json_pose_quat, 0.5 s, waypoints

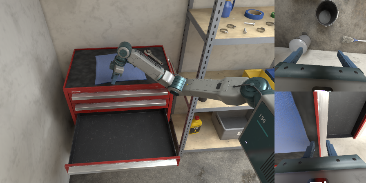R 686 -599 1021, 36 2 -93, -4 100 0, 36. L 724 239 871, 0 0 -100, 0 100 0, 110. Camera 615 338 1779, -6 -74 -68, -100 8 0
{"right": {"position": [0.686, -0.599, 1.021], "rotation": [0.182, -0.020, 0.983, 0.004], "gripper": 0.036}, "left": {"position": [0.724, 0.239, 0.871], "rotation": [0.001, 0.000, -1.000, 0.000], "gripper": 0.110}}

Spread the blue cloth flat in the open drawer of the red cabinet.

{"right": {"position": [0.642, -0.665, 1.050], "rotation": [0.180, -0.025, 0.983, 0.006]}, "left": {"position": [0.725, 0.240, 0.871]}}
